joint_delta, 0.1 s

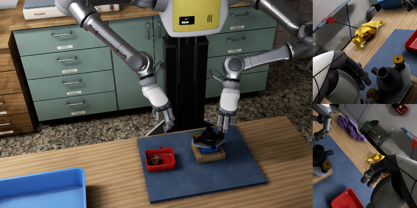R joints 95 70 -112 109 -117 30 -125, 591 -229 199, 0 0 -100, 92 39 0, 59, tips 12 13 134, 26 88 135, 7 89 135, -11 43 71. L joints 67 39 -86 115 31 -69 83, 600 4 151, -1 0 -100, -94 34 1, 25, tips 15 -30 134, 26 -71 135, 7 -71 136, -11 -44 71. Torso joints 741. Base. Camera 1642 -366 1061, -80 9 -59, 13 99 -3

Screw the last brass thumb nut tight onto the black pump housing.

R501500500500501500499501t500500500i500500500m500500500r500500500 L487437521486490314680487t501491500i500504500m500506499r500500499 B500500500
